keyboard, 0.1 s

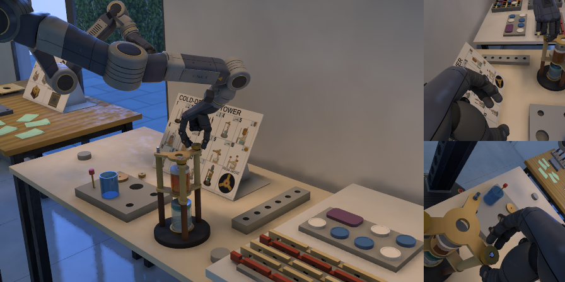R -55 507 1352, 0 100 0, -91 0 42, 30, tips 15 24 124, 24 69 125, 6 69 125, -10 40 66, -21 39 59. L -247 377 1698, -11 91 -41, -96 0 27, 32, tips 15 -24 124, 24 -70 125, 6 -70 125, -10 -40 66, -21 -39 60. Base. Camera 772, -1 35 94, 100 2 0

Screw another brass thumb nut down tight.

R> r1 L> s1
